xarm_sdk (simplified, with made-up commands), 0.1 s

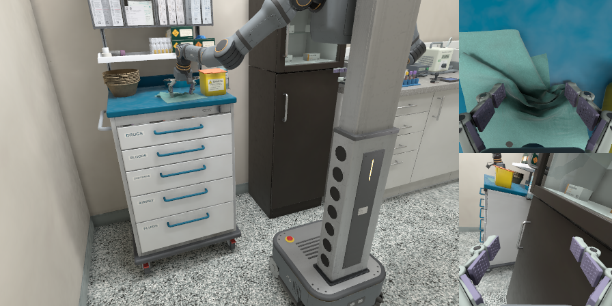R 476 -332 1025, 44 90 -7, 88 -41 26, 106. L 555 544 986, 37 7 -93, 17 -98 0, 100. Camera -858 805 1297, 86 -31 -41, -35 -94 -3
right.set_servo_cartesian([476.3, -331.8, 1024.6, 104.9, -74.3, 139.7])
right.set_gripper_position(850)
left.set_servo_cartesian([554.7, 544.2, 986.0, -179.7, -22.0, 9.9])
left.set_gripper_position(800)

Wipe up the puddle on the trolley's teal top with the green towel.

right.set_servo_cartesian([477.0, -331.4, 1024.4, 104.9, -74.3, 139.7])
left.set_servo_cartesian([569.3, 544.4, 983.0, -179.7, -21.9, 10.9])
left.set_gripper_position(788)
